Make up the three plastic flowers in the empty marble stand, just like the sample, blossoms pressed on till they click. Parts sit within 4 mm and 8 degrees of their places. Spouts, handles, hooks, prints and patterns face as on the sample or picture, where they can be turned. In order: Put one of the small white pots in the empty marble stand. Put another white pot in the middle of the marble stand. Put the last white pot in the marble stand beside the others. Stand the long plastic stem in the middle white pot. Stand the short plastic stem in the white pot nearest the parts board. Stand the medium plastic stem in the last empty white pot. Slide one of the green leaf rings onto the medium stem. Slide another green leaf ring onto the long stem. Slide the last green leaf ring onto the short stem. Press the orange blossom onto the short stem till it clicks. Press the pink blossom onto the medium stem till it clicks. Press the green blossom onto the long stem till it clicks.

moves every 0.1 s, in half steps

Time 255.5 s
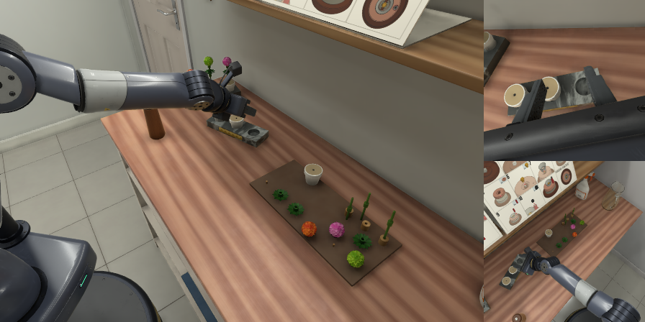C541 R497617437543563564583500445058e406546357

R548496409500506500500
R550502408500508500500
R548504409500508500500
R549506407500508500500
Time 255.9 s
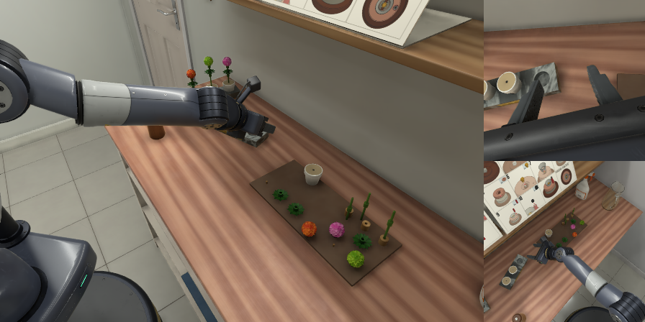C541 R506618420546563562581500441062e410545349

R547508408500508500500
R547508408500508500500
R548508409500506500500
R551510410498506501500
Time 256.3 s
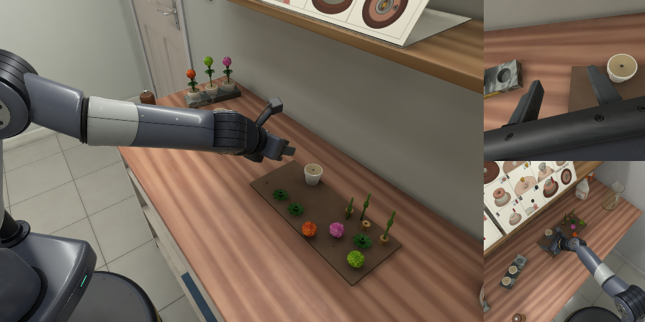C541 R518620398549564560577501436062e415547342

R552512412498506501500
R553516427499504498500
R550522445
R537522472500502500500
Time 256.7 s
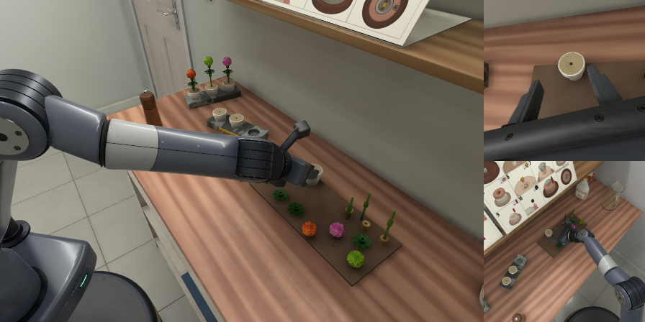C541 R530625384550564558576500434062e422552337

R524518494
R508508502
hold
hold
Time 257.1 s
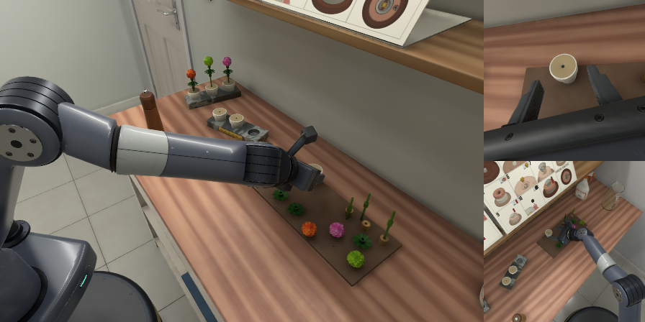C541 R532627384550564558575500434062e425555337

hold
R507506508500500500496
R514516517
R522528527
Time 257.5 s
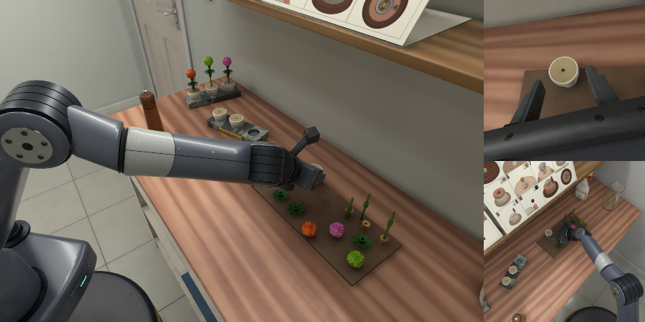C541 R534630387550564558575500434058e427557338

R525530529
R519522522501500497500
R510512513
hold
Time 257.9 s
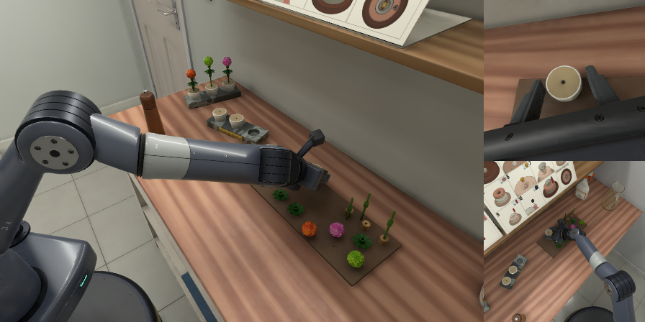C541 R538634391551564558575500434058e432562341

R500500500
R499498498500500500483
hold
hold
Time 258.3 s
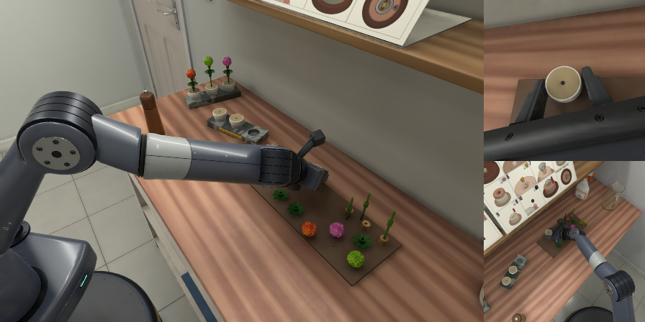C541 R538634391551564558575500434044e432562341

hold
R499494498
R499484498
R496474500500500500497
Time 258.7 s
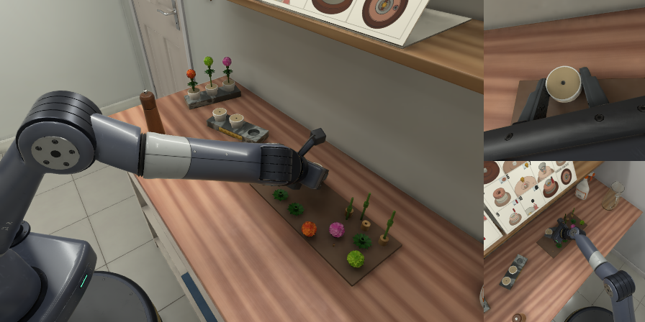C541 R538633391551564558575500434043e432562341

R484468516500498500500
R471468534500496500500
R457474558500494500500
R445480574500492500500
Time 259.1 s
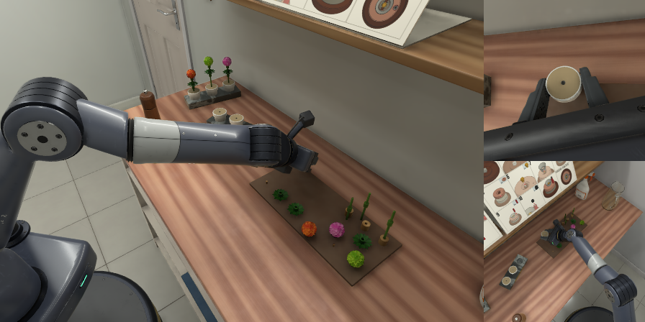C541 R531627401549564559577500437043e428558343

R440486581500490500500
R439490580502490499500
R439492580502488499500
R439492580500488500500
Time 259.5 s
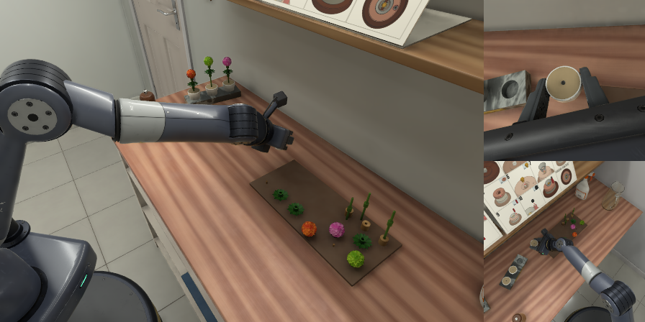C541 R518626419544564563582500443043e421554350

R438492582500490500500
R439496580500492500500
R443498575500494500500
R453502563500496500500
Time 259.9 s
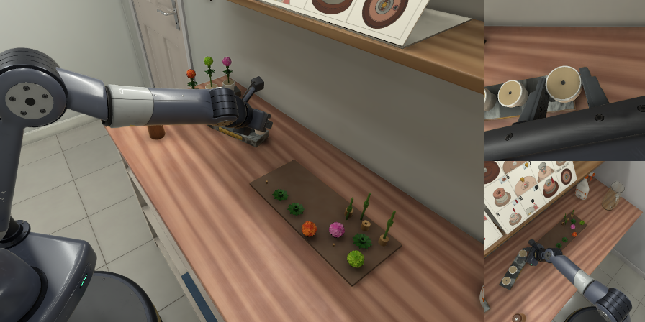C541 R507625434541564565585500447043e416552357

R467506543
R480508522
R490504508
R497500502
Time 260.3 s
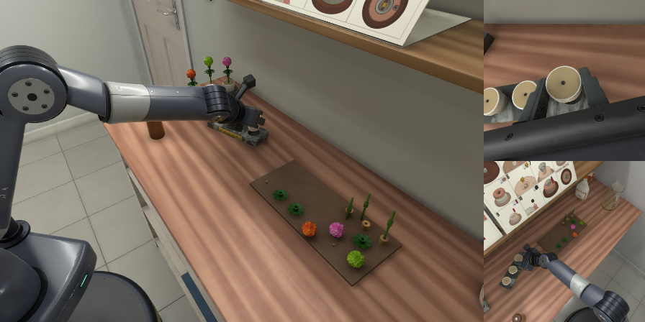C541 R502627440540564565585500448043e414552360

hold
hold
R499508498
R499518498
R499524498
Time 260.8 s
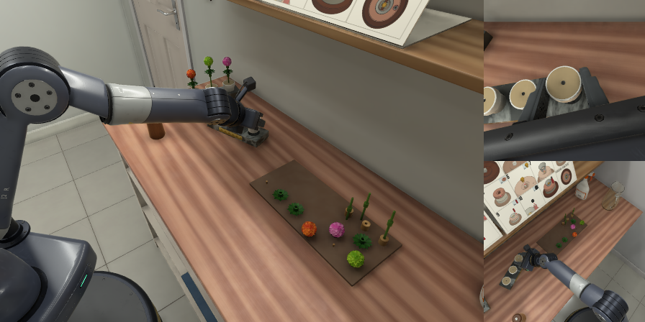C541 R502629440540564566585500448043e415553360

R499522498
R499518498
R500512500502500499511
hold
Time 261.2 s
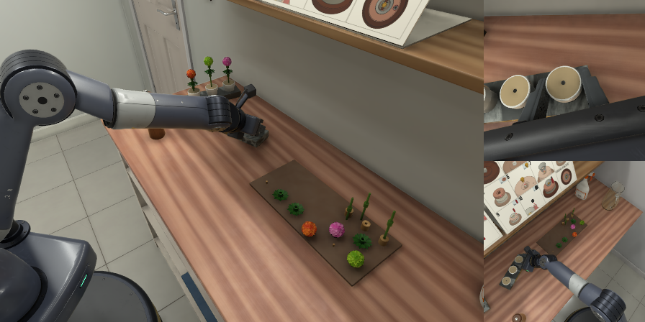C541 R503634441540564566585500448045e417555361

R497500499
hold
hold
R499498498
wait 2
R499482498
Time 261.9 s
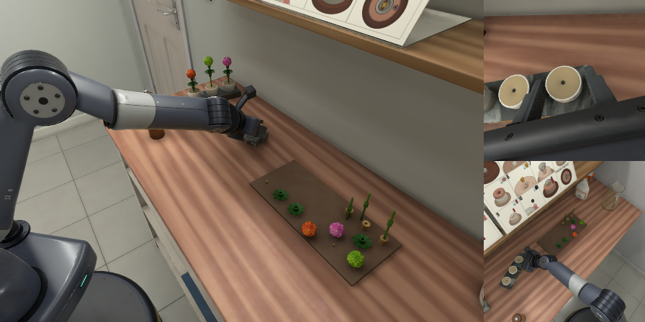C541 R503634441540563566585500448054e417555361

R500462496
R506436485500504500500
R515424469500508500500
R527432442502510499500
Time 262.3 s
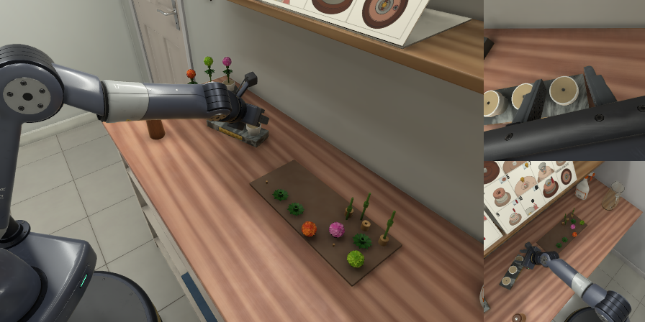C541 R504622437542563565584500446054e413551358

R538454415501512497479
R548472400499514498500
R550486397499516498500
R550496397501516497500
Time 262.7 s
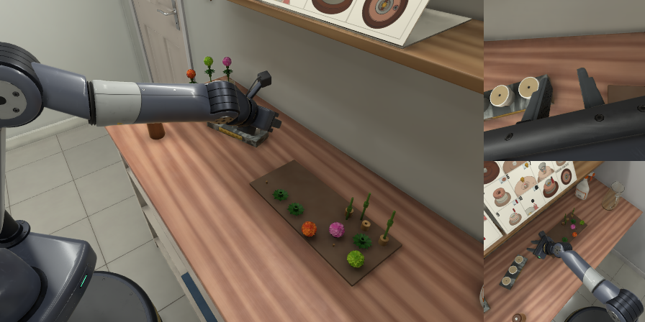C541 R514615418549563560578499437033e413547349

R549496395501518497500
R551496394502518499500
R548498398502516499500
R551498394501518497500
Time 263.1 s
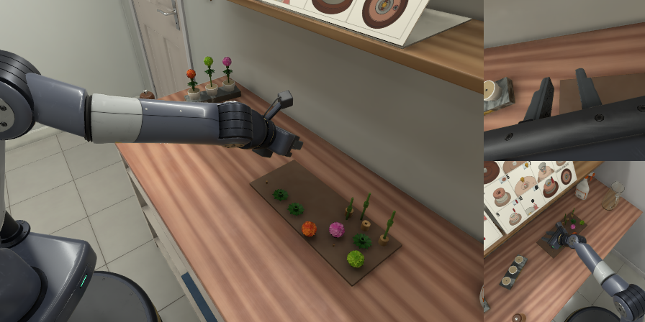C541 R526615395557562554570499428033e416547342

R551498394501518497500
R549498395501518497500
R549498395499516498500
R549496395499516498500
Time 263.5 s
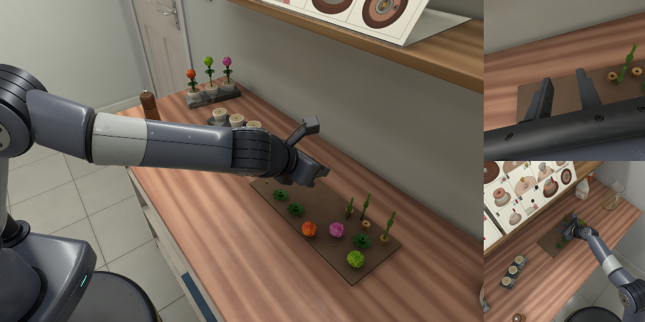C541 R536615376564560548561499421033e420550334

R549498395501516497500
R550498397501514497500
R552502400501512497500
R556508412502510499500
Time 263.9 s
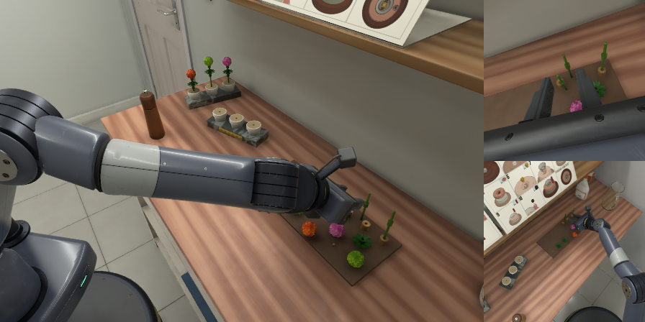C541 R549616350570559540551498414033e427555327

R555512430500508500500
R546516459
R529514486
R514508497
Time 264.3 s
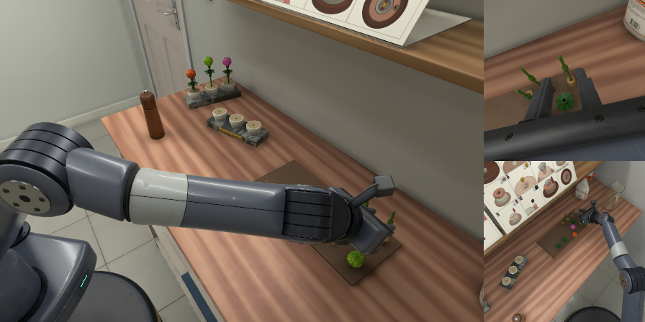C541 R558619341571560538548498412033e434564323

hold
hold
hold
R507504505501500497494
R517512511
